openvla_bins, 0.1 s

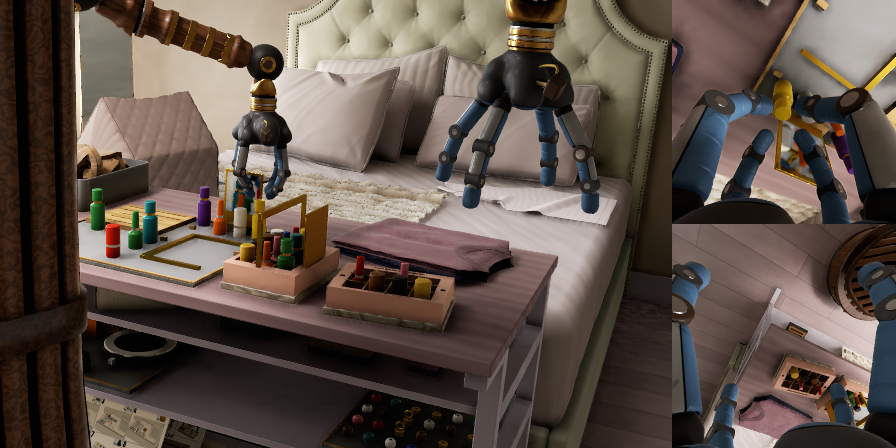R 240 -53 1121, -7 96 26, -77 -22 60, 195, tips 0 -110 179, 109 0 179, 0 109 179, -109 0 179. L -173 -79 1871, -7 96 26, -58 18 -79, 42, tips 0 31 179, 31 0 179, 0 -31 179, -31 0 179. Base. Camera 553, 6 -96 -26

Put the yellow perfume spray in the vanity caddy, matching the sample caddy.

128 128 128 128 128 128 255 128 128 128 128 128 128 128 128 128 128 128 128 128 133 129 129 127 127 54 128 127 128 128 128 128 128 129 128 130 128 128 128 128 128
